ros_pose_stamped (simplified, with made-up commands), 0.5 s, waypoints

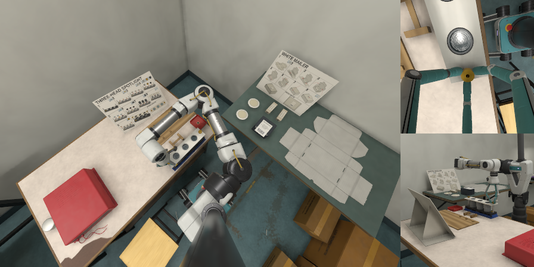R 367 4 126, 0 0 -100, -76 65 0, 19, tips 0 -16 198, 14 9 199, -14 8 199. Base. Camera 131 -44 987, 25 -25 -93, -70 -71 0
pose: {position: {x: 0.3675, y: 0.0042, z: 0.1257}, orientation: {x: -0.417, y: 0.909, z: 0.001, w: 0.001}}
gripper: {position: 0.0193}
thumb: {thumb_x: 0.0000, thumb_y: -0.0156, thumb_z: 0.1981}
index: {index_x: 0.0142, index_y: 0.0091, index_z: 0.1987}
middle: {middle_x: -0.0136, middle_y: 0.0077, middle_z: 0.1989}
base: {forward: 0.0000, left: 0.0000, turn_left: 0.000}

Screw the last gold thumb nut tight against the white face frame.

pose: {position: {x: 0.3678, y: 0.0037, z: 0.1263}, orientation: {x: -0.282, y: 0.960, z: 0.001, w: 0.001}}
gripper: {position: 0.0263}
thumb: {thumb_x: 0.0000, thumb_y: -0.0188, thumb_z: 0.1982}
index: {index_x: 0.0161, index_y: 0.0111, index_z: 0.1989}
middle: {middle_x: -0.0165, middle_y: 0.0090, middle_z: 0.1991}
base: {forward: 0.0000, left: 0.0006, turn_left: 0.000}
